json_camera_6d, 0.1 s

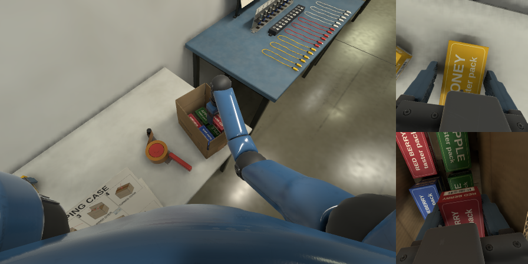R 87 -68 882, 0 49 87, 82 -50 28, 62. L -796 257 830, -30 20 93, 66 -66 36, 81. Base. Head 0 61. Camera 1653, 0 -48 -88
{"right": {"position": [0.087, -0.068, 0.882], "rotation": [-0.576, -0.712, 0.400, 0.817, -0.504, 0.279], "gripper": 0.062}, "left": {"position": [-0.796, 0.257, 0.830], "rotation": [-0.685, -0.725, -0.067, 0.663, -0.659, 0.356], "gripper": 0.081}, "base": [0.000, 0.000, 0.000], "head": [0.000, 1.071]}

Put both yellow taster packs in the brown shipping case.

{"right": {"position": [0.089, -0.047, 0.921], "rotation": [-0.576, -0.716, 0.395, 0.817, -0.506, 0.276], "gripper": 0.046}, "left": {"position": [-0.795, 0.257, 0.830], "rotation": [-0.685, -0.725, -0.066, 0.663, -0.659, 0.356], "gripper": 0.047}, "base": [0.000, 0.000, 0.000], "head": [0.002, 1.070]}
